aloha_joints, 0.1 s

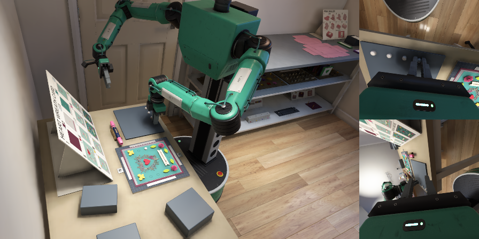R joints 35 79 -63 112 -36 34 1, 487 -282 944, 29 85 -44, -15 -41 -90, 31. L joints 73 23 -100 115 68 -82 -103, 419 18 873, 0 -1 -100, 31 95 0, 11. Torso joints 692. Base. Camera 1092 727 1666, -61 -50 -62, -71 69 14
[1.276, 0.397, -1.744, 2.009, 1.193, -1.428, -1.798, 0.10, 0.604, 1.371, -1.095, 1.959, -0.622, 0.586, 0.011, 0.28, 0.692, 0.000, 0.000, 0.000]

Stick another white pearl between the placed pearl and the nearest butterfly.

[1.283, 0.397, -1.739, 2.011, 1.203, -1.434, -1.800, 0.07, 0.604, 1.371, -1.095, 1.958, -0.622, 0.586, 0.010, 0.28, 0.692, 0.000, 0.000, 0.000]
